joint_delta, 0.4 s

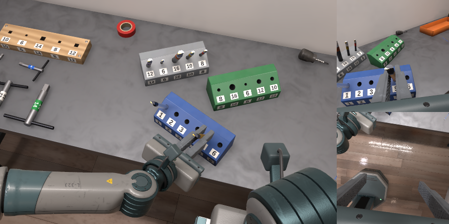R joints 153 34 -128 84 -43 102 -143, 533 -284 319, 0 0 -100, 0 -100 0, 128. L joints 113 0 -115 81 45 -42 91, 822 -185 114, 82 -38 -43, -43 -90 0, 11. Torso joints 455. Camera 448 -198 870, 47 13 -87, 25 -97 -1

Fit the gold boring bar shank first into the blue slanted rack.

L490494496487491506504489
